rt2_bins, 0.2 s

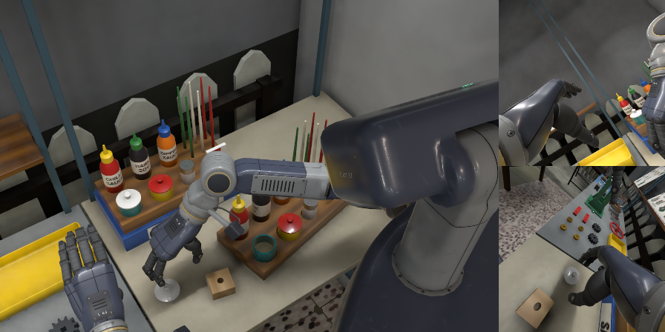R 469 -57 89, 0 0 -100, 36 93 0, 68, tips 15 5 124, 24 88 126, 6 88 125, -10 40 66, -21 39 59. L 508 80 254, 75 -43 -50, -43 25 -87, 96, tips 15 12 123, 21 -106 124, 4 -106 125, -13 -107 122, -28 -104 102. Base. Camera 2 336 1070, 39 -54 -75, -81 -59 0

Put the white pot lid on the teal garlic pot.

0 140 141 111 129 129 107 72 128 128 128 128 128 128 128 128 128 128 128 128 128 128 128 128 128 128 128 128 128 0 128 128 128 128 128 128 128 128 128 128 128 128 128 128 128 128 128 128
